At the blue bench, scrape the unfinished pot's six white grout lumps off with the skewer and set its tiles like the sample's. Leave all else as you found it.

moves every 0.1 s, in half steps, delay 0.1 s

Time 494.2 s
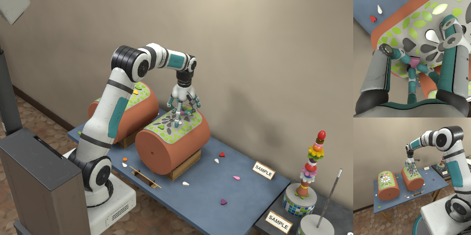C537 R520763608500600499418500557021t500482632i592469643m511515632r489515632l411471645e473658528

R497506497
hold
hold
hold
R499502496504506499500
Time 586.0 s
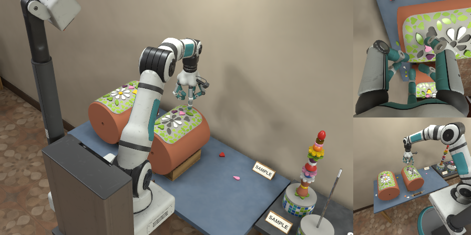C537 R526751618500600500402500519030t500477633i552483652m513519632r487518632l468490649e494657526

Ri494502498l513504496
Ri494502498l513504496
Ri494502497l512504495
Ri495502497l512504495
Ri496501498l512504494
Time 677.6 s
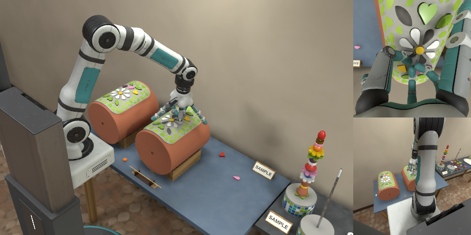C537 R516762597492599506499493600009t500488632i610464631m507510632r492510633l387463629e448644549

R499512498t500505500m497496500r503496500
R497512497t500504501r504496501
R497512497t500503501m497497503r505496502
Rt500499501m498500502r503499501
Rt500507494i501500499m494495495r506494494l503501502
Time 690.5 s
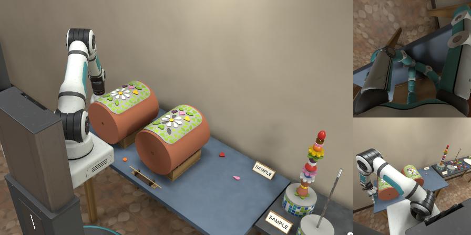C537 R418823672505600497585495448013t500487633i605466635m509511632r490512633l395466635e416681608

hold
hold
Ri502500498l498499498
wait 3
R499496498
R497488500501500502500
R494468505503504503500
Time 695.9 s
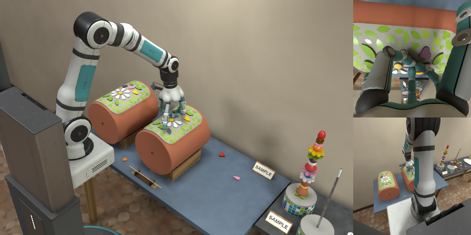C537 R511764603513599493599487500013t500487633i608465632m509511633r491512632l391464632e441642552

hold
R502498499
R505498496i503499497l498500498
R502498493
R499498493
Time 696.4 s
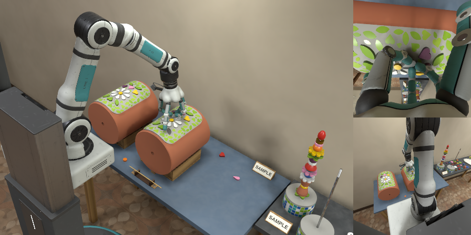C537 R511764603513599493599487500013t500487633i609465632m509511633r491512632l391464632e441642552

R496500495l498499498
R496500498
R499500498
hold
hold
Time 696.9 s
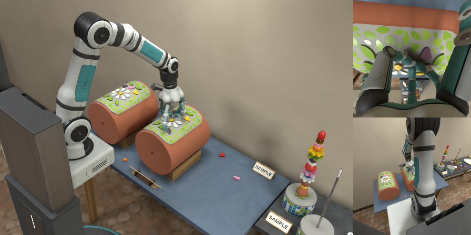C537 R510764603513599494599487500013t500487633i611464630m509511633r491512632l389464629e441642552

R500498497t500502499m498498499r501498499
R500496497t500499500i501500500m500499500r501500500
R500490497i501500500m500501500r500501500
R499486498t500499500i499500500m501501500r499501500
Rt500498500i499500500m501502500r498502500
Rt500496500i500499500m502503500r497503500
R502498499i502499499r499502500
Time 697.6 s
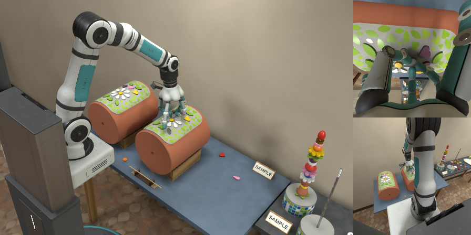C537 R510763603513599494599487500015t500486633i610465630m510512633r491513632l389464629e440642551

Rr499501500l500500501
Rt500503499i501500500m498498499r501499500l499500500
R498496494499500506500t500506499m496496499r502496500l499500500
R498494491499500511500t500505500
R499496493499500508500t500505500m497496500r503496500
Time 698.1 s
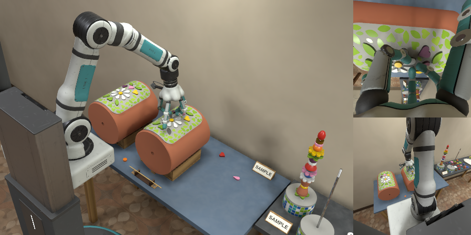C537 R510762603512599493599488500016t500485632i613463629m510513633r490514632l387463629e440642552

R499500496t500505500m497496500r503496500
R500506497t500505500m497496500r503496500
R500510497t500505500m497496500r503496500
R500512497t500505500m496495501r504496500
R499512496m496495502r504496501
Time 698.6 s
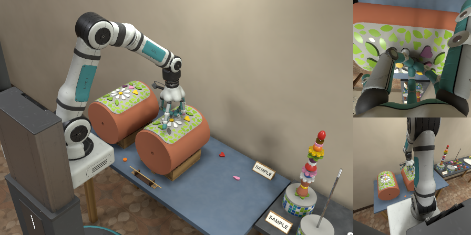C537 R510763602508599493600492500003t500493633i613463629m506507633r493508633l387463629e442642552

R499510496r505496502
Rt500505496m496497496r504497496l501500501
Rt500514488i497501503m491490489r509492489l503501503
Rt500520480i494502505m487485482r513487482l506502505
Rt500520479i493502506m486484482r513486482l506502505
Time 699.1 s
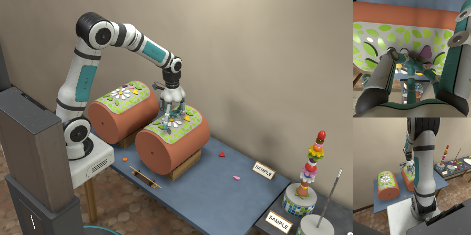C537 R511764602508599493600492500000t500494633i612464630m505505633r494505633l388463630e442643553

R497504497t500509491i497501503m493493493r507494493l503501502
R497500497t500485506i503499497m507512506r494513506l497499497
R498486504t500466512i506498495m515523509r486524510l494498495
R500472518501502502500t500464512i504499496m518528510r486523510
R503466550501504502500t500472507i506498494m516523507r486520507
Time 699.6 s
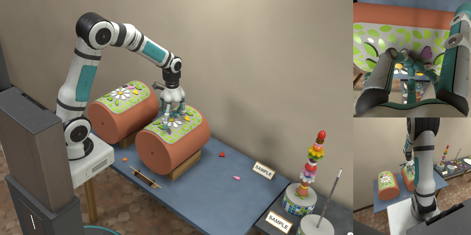C537 R511763602508599493600492500015t500484637i608465634m509512636r490513636l390464632e442642552

R506470579500506503500t500489500i504499496m508512502
R508484600499508506500t500497500m503504501
R509498607499512508500t500501499r498503500
R509514607500512513500
R505526603502512514500
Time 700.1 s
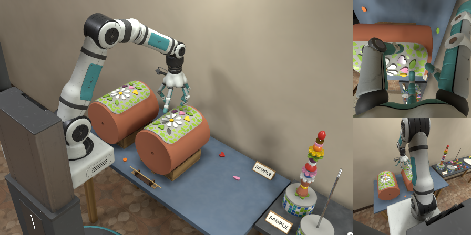C537 R512758624503600492600496493066t500458643i610465632m524533643r476532643l387463629e448648563

R501544595500510516500
R499560587500508513500
R493580573501504507500
R488594560501500502500
R484600547501496494500
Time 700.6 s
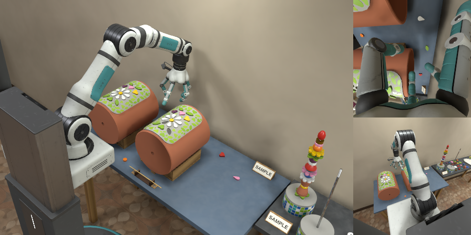C537 R512772649491599491599508485065t500459643i610465632m524533643r476533643l387463629e459666583

R484602537502492490500
R480600532504492486500
R480598529506492485500
R479590528507492484500
R482582525510492484500
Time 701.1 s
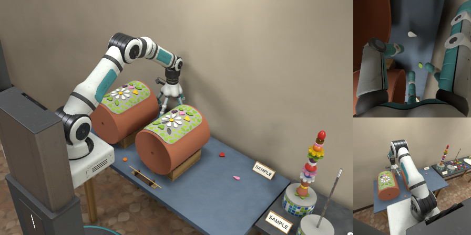C537 R507799661500600492600499490065t500459643i610465632m524533643r476533643l387463629e460680595

R485564523510494487500
R489546517508496491500
R495526509506498495500
R497510503
R499502498
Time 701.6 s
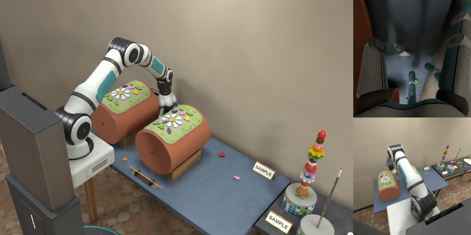C537 R504815667510599498599490495065t500459643i610465632m524533643r476533643l387463629e458687600

hold
hold
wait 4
R500502497
R502508496
R503512497502500499500
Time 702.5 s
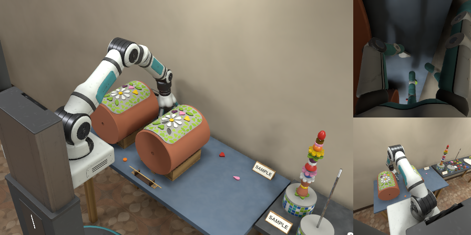C537 R504816667510599499599490495065t500459643i610465632m524533643r476533643l387463629e458687600

R503512497
R502510499
R502506499
R505502493
R511500488
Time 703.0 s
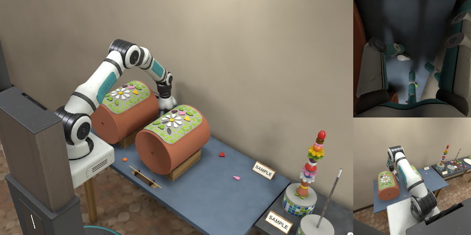C537 R504819667511599499599489495065t500459643i610465632m524533643r476533643l387463629e458689601

R520498480
R529498473
R533498467
R531498469
R523498478
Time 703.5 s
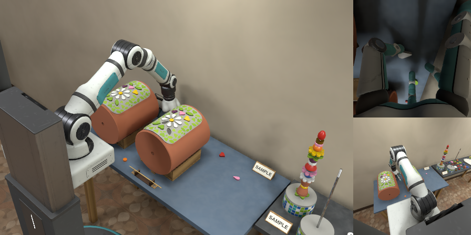C537 R510820662511599500599489495065t500459643i610465632m524533643r476533643l387463629e462689599

R514496488
R503492495
R497486500
R493480504
R491476505
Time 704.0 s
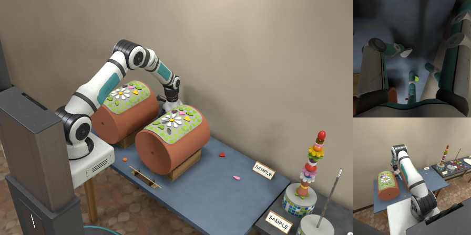C537 R513818659511599500599489495065t500459643i610465632m524533643r476533643l387463629e463687597

R493480504
R496486501
hold
hold
hold
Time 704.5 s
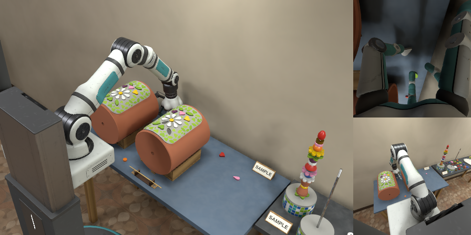C537 R512815660511599499599489494065t500459643i610465632m524533643r476533643l387463629e462685597

hold
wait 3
R497498497501502504500t500503496m498497496r502497496
R495496494502504509500t500507492m496495492r504494492
R490498485502510514500t500509491m495492491r506492491
R482502479502514522500t500510493m494492493r506491493
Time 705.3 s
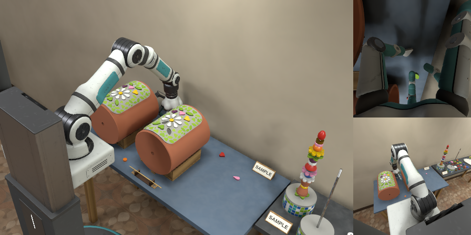C537 R511814660507600500599493492055t500464637i610465632m521529638r479529637l387463629e462685596

R480504483503514519500t500508497m495493497r504495497
R485502489502510512500m498498499
Rt500503500m498497500r502497500
Rt500496503i502499498m498497498r502497499
R500498497t500502499i500500499m494492495r506492495l502501502
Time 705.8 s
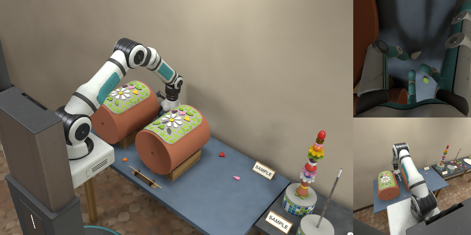C537 R507815657495600501599505483037t500474633i610465632m516522633r484522633l387463629e464685595

Rt500496499i503499497m499499500r501499500l500500499
Rt500501498
Rt500502499m502502502l499500499
Rt500504500m501502501
Rm501501500l499500500
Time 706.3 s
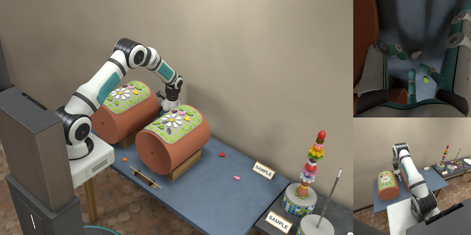C537 R507815657495600501599505483034t500473632i610465632m514519632r486519632l387464629e464685595

Ri504499496
hold
R500500500t500502500i503499497m499499500r501499500
R501508504500500503500t500505500m497496500r503496500
R502518506500498503500
R501526504t500505500m497496500r503496500
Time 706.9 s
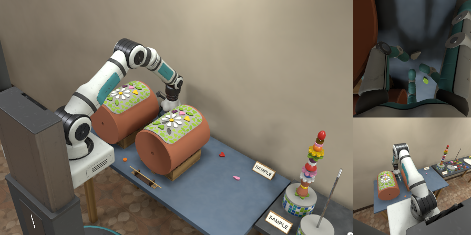C537 R507816657495600501598505483031t500477633i610465632m514519633r486519633l387464629e465686595

R500528503t500504500m497496500r503496500
R500522500t500504500m497496500r503496500
R499514498t500504500m497496500r503496500
R499506498t500505500m497496500r503496500
Rt500505500m497496500r503496500
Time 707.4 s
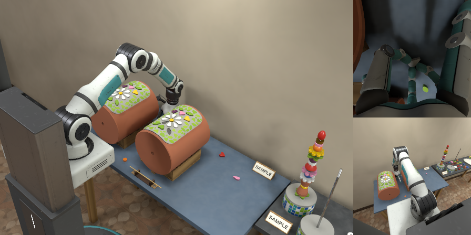C537 R507823658494600501599506484016t500484633i610464632m510513633r491513633l387464629e466691597

Rt500500499m499499499r501499499
R500500497t500502497i501499499m498497497r502498497l502500501
Ri498500501m498497496r502497496l504501504
Rt500504497i497501502m498497497l505501504
Rt500504499i496501503m498497498r502497498l506502505
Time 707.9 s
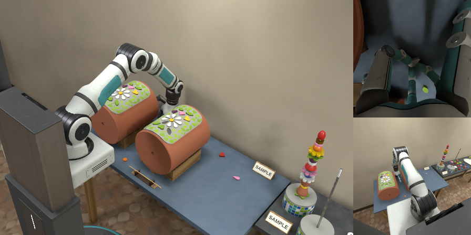C537 R507823659494600501599506484013t500485632i610464632m509512633r492512632l389464631e466691597

Ri494502505l506502505
Ri494502504l506502505
Ri494502504l505502504
Rt500503498i502500498l498500498
Ri503499498l498499498
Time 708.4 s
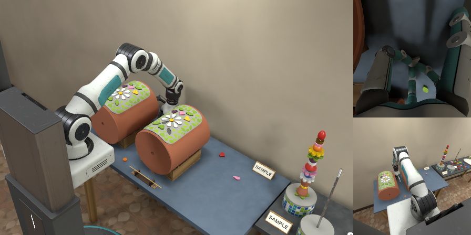C537 R507823659494600501599506484013t500486632i602467638m509512633r492512632l397466637e466691597

Ri503499497l498499498
Ri503499498l498499498
Ri502499498
Ri504499497
Ri502499498l498500498
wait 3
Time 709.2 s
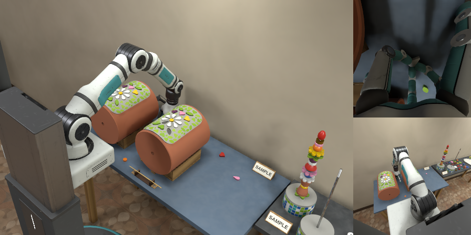C537 R507823659494600501599506484013t500486632i608465633m509512633r492512632l393466633e466691597

R500496497
R502486499500498500500
R503464503500490500500
R502440509498484501500
R499412514497480503500i503499497l496498497
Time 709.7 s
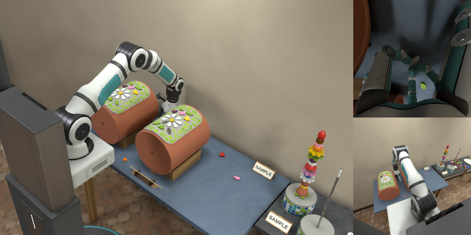C537 R507818659494600500599506489013t500486632i608465633m509512633r492511632l393466633e465690597

R497392515498482504500
R499380506500490503500
R502378490500500500500l498499498
R506382469500514497500i501500499
R508394447499526496500l498500498
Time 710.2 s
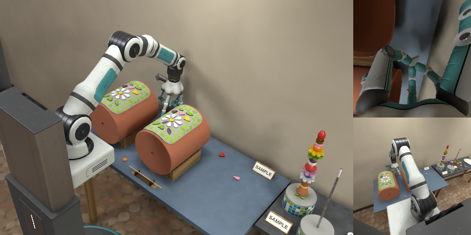C537 R507789660493600499600507497013t500486632i611464630m509512633r492511632l388464630e460676591

R502412425498538494500
R495428410496546493500
R488442401498552494500
R485452398498556494500
R484458394498558494500
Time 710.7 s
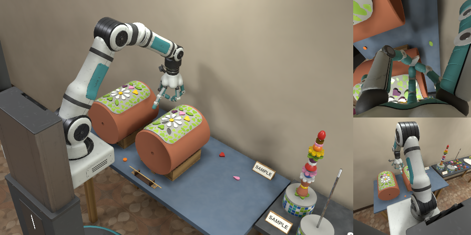C537 R507768638499600499591501458013t500486632i611464630m509512633r492511632l387464628e452655573

R483462392499558496500
R483468389499558496500
R483472389498558494500
R483478389498556494500
R482482395499554496500
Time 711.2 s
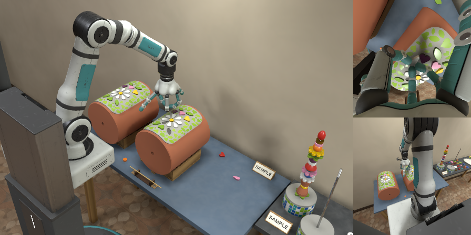C537 R502760610504600498556497417013t500486632i611464630m509512633r492511632l387464628e440642553

R485488411499546496500
R488492429499536496500
R494496455497522497500
R496498477499510498500
R498498491
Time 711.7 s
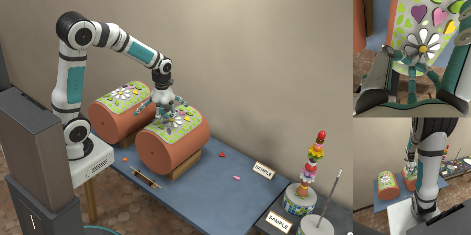C537 R499758591507600496525495403013t500486632i611464630m509512633r492511632l387464628e430638541

hold
hold
hold
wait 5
R500504497
R502510496
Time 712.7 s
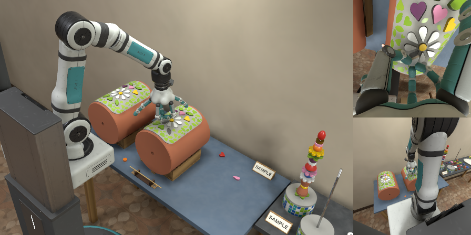C537 R499758590507600496525495403013t500486632i611464630m509512633r492511632l387464628e429637541

R502516496499498498500
R502520496
R503520497
R503518497
R500512497
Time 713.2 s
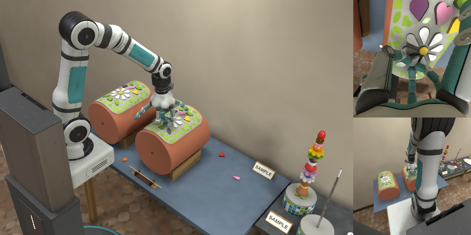C537 R500763590507600496526494404013t500486632i611464630m509512633r492511632l387464628e432638542

R500508497
R502502499
R504502499
R502500496
hold
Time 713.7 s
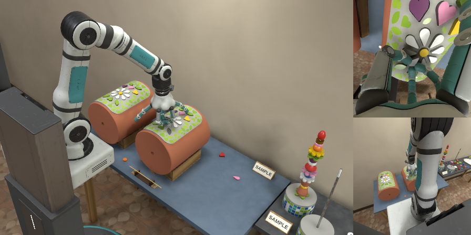C537 R500764590507600496526494404013t500486633i611464630m508512632r492511633l387464628e433638543

R497498497
R496498498
R497498500
R500500503
R500500500
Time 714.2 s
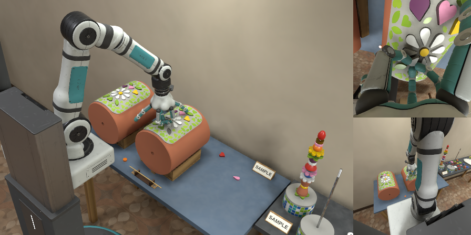C537 R500764590507600496526494404012t500486633i611464630m508511632r492511633l387464628e433638543

R502498499
R500498497
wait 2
Rt500502499m499499499r501499499
R500496497t500501500m499500500r501500500
R499490498t500499500m500501500r500501500
R499486498m501501500r499501500
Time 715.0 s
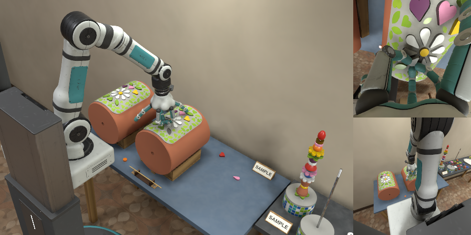C537 R500764590507600496526494404013t500486633i611464630m508512632r492512633l387464628e433638543

R499490498t500498500m502502500r498502500
Rt500497500m502503500r497503500
Ri500500501m502502500r498502500l500500501
hold
hold
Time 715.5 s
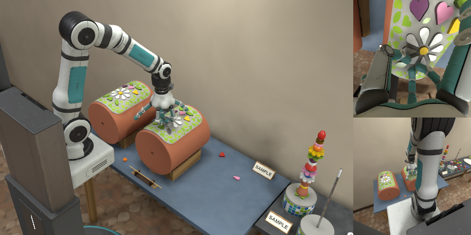C537 R500762590507600496526494404019t500483633i611464630m510514632r490514633l386463628e432638542

Ri501500499
R503498500498500501500t500504500m498497500r502497500
R505496503496500501500t500505500m497496500r503496500
R505496503t500505500r503496500
Rt500505500m497496500r503496500
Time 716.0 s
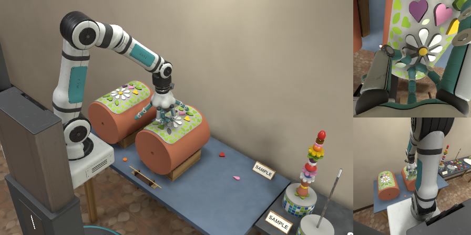C537 R500762590507600494526493404015t500485633i612464629m509513633r491513633l387464629e432638543

R500504497499500498500t500505500m497496500r503496500
R500508497t500505500m497496500r503496500
R500512497500500500500t500505500m497496500r503495500
R500514497t500505500m496495501r505495501
R500512497m495495502r505495502
